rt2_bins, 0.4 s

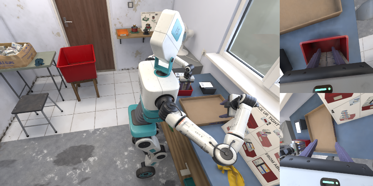R 466 -178 225, 15 48 -86, -34 -80 -50, 78. L 410 261 23, 0 0 -100, -99 14 0, 47. Base. Camera -185 -707 955, 12 72 -68, 99 -15 1

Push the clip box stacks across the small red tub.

0 128 128 128 128 128 128 99 130 144 128 128 128 128 161 128 128 128
